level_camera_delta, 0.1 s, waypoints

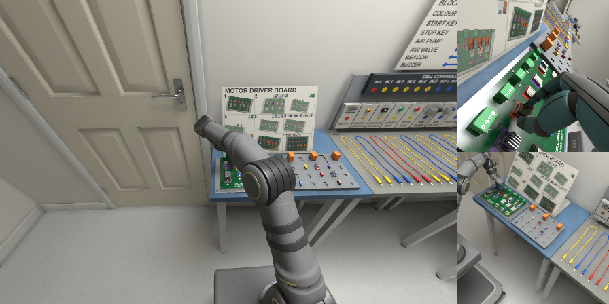R 32 511 499, 2 100 -1, 100 -2 -1, 11, tips 13 23 104, 13 57 105, 6 37 57. Base. Camera 549, 0 67 74, 100 0 0

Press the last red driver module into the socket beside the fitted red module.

R500492500500500500501t500498500i500498500m500500505 B500500500
